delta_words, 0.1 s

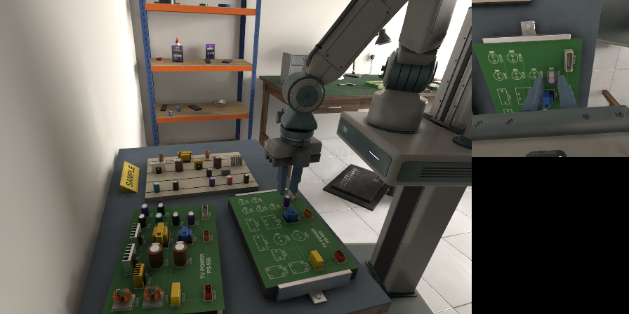R 134 345 531, -1 100 0, 95 1 30, 21. Camera 423, 2 45 89, 100 -4 0

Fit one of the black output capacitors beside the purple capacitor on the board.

R left 37 up 13 away 26 ccw 18 open 5
